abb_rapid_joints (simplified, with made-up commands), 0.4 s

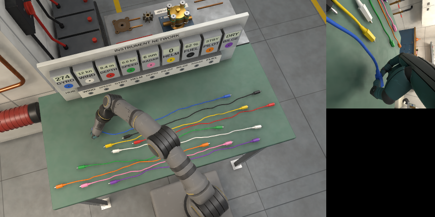R joints -22 58 8 65 43 60 -153, 499 351 23, 34 37 -87, -80 59 -6, 3, tips 16 27 91, 15 48 92, 5 37 55. Torso joints 579. Base. Camera 70 149 1181, 35 -10 -93, -29 -96 -1
MoveAbsJ [-21.6,57.6,7.6,64.6,43.3,60.1,-152.5], v10, fine, tool0;
g_MoveTo 2.6;
Set_thumb [15.9,27.4,90.8];
Set_index [15.5,48.4,91.6];
Set_middle [5.3,36.7,54.6];
Set_torso [579.1];
Set_base [0.0,0.0,0.0];

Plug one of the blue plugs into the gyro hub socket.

MoveAbsJ [-23.6,51.2,1.4,67.9,42.5,55.8,-132.9], v100, fine, tool0;
g_MoveTo 0.0;
Set_thumb [14.9,32.4,87.8];
Set_index [16.5,41.4,88.6];
Set_middle [5.3,37.7,52.6];
Set_base [0.0,0.1,0.0];
